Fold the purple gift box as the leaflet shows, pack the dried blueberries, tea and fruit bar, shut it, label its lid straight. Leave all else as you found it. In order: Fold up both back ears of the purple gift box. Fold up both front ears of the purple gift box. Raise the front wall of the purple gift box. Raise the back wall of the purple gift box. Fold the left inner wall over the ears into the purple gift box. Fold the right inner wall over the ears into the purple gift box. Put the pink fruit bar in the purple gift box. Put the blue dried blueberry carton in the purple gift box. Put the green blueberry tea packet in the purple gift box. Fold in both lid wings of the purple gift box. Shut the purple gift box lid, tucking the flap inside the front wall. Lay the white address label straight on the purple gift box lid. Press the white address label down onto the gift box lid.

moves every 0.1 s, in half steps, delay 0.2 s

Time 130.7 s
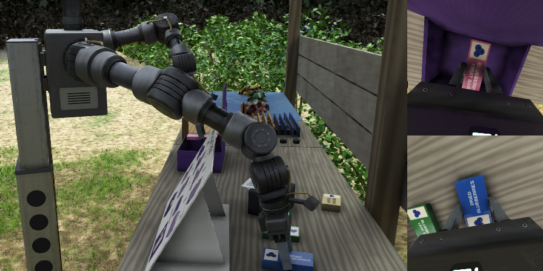C515 R546638471525597494476500403059e478544504 L497614659526597497489500401041e460511707

R499498502500500500497
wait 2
L506538501
L511578501
R500500500 L513592502500502500500e513590502
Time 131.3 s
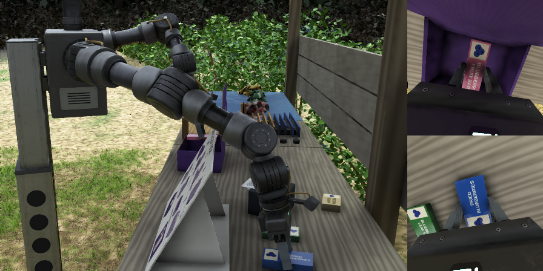C515 R546638471525597494476500403057e478544504 L497614659526597497489500401041e460511707

L513580502
L505566503
L502544501498500499508e503544504
L498524499e498534508
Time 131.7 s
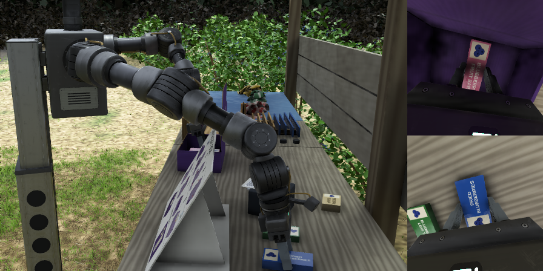C515 R546638471525597494476500403057e478544504 L499629659525597497488500401041e462527706

Le499514506
hold
hold
hold
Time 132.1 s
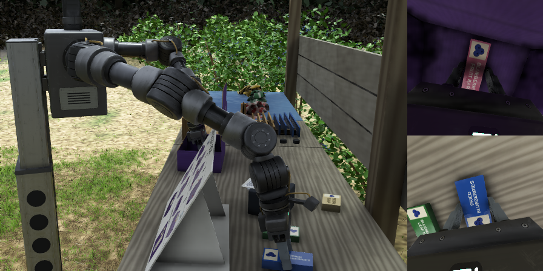C515 R546638471525597494476500403057e478544504 L500638659526597497488500401049e462534707

R499460502 L497460501
R500424513500498500500 L495418502
R495418554504492500500 L489394504
R490430596511486501500 L486390506500504500500
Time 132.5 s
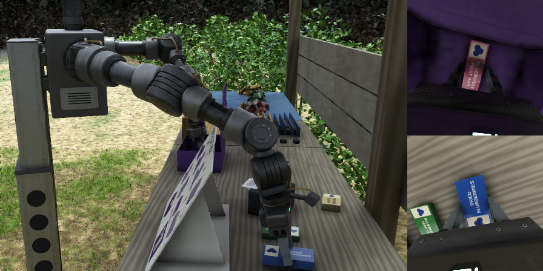C515 R546635471525597494476500403057e477542503 L500635659526597496488500401049e462532708

R490440618513482502500 L506398523497524501500
R490446622513482502500 L531414540493548501503e470432563
R487448623513484502500 L549430558489566499500e465450579
R484446624510484503500 L553440567487572498500
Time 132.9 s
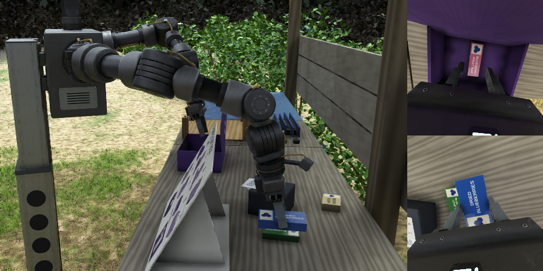C515 R544619491525597503487507401057e470531496 L499610662525596492476498403049e459515714

R479446622510486503500 L551444573487574495500
R475446620510486503500 L547444575486576493500
R470448617507488504500 L545446579485576490500
R466446615507488504500 L542448582483576489503
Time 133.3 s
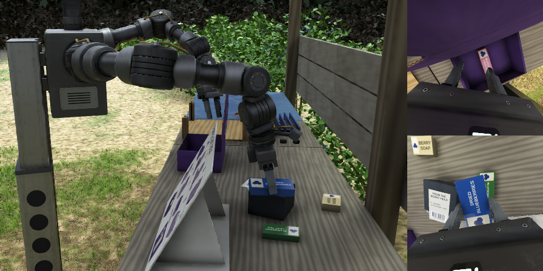C515 R542609514523597511496513401057e468527494 L509599675519595475435492424052e452507729

R462446615505490503500e512472513 L535450585480574486500
R458446613505490503500 L526454585480572483500
R452446612503492504500 L517460585480568483500
R447448610503494504500 L510468577483558485500
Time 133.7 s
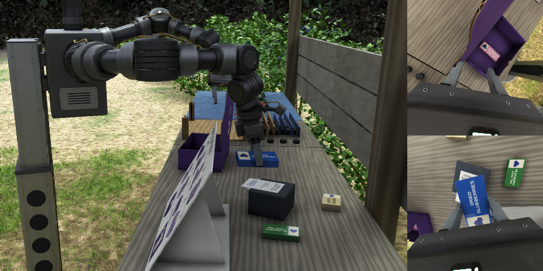C515 R534596541521596518505517402057e469523496 L519586694505588453403494477055e449505734

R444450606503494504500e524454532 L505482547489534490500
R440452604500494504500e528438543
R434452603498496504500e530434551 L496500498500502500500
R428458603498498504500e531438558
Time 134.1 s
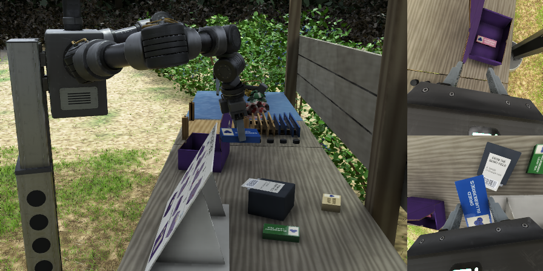C515 R525586561518596520509518402057e474516501 L521580708496583445401502511055e452510732

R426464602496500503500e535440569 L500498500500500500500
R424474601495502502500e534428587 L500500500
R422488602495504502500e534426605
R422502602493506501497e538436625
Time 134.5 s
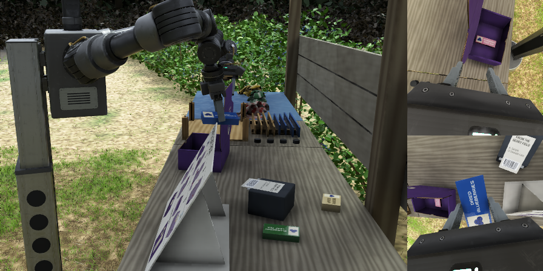C515 R508576585517597517511515402055e480502514 L521580707495583444401502512055e452510732

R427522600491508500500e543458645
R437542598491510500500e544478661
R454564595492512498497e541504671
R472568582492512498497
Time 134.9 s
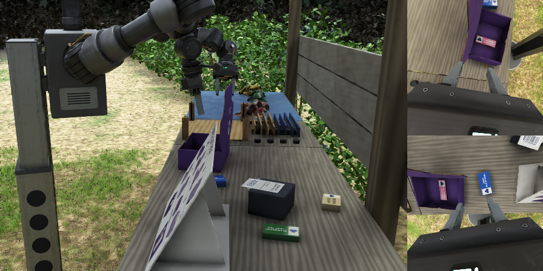C515 R493578607519598510506509401052e489489540 L521580707495583444401502512055e452510732

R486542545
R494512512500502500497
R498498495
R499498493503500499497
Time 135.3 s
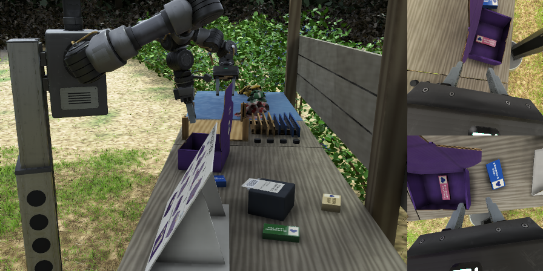C515 R488589621520598503499504400045e495491570 L521581708495583444401502512055e452510732

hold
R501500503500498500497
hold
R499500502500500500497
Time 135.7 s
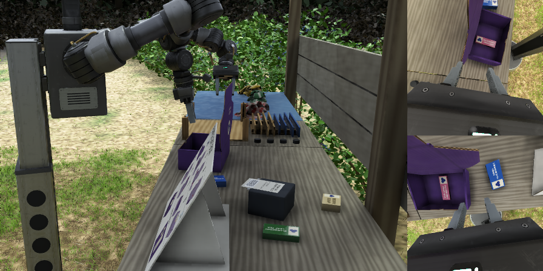C515 R488588620521598505499505400039e495491569 L521580707495583444401502512055e452510732

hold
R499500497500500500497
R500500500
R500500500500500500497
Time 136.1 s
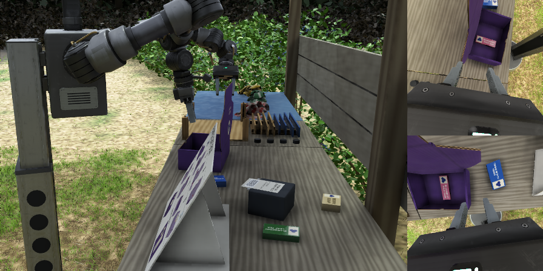C515 R488589620521598505499505400033e495491569 L521580707495583444401502512055e452510732

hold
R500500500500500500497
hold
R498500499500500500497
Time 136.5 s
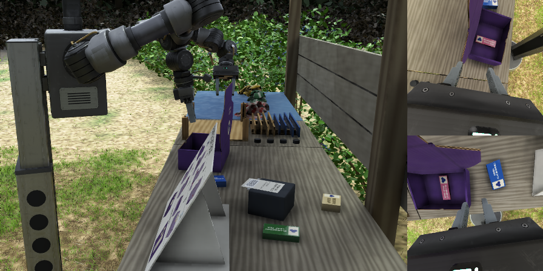C515 R488589620521598505499505400031e495491569 L521580707495583444401502512055e452510732

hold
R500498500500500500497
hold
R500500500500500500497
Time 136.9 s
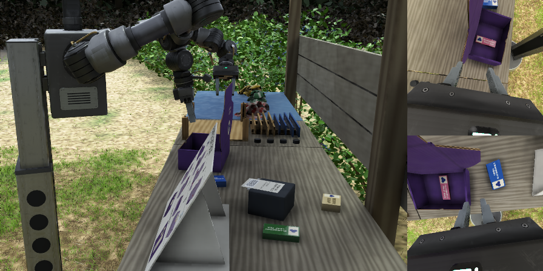C515 R488589620521598505499505400021e495491569 L521580707495583444401502512055e452510732

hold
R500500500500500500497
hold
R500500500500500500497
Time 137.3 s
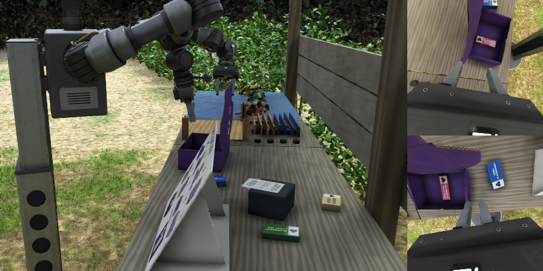C515 R488589620521598505499505400015e495491569 L521580707495583444401502512055e452510732

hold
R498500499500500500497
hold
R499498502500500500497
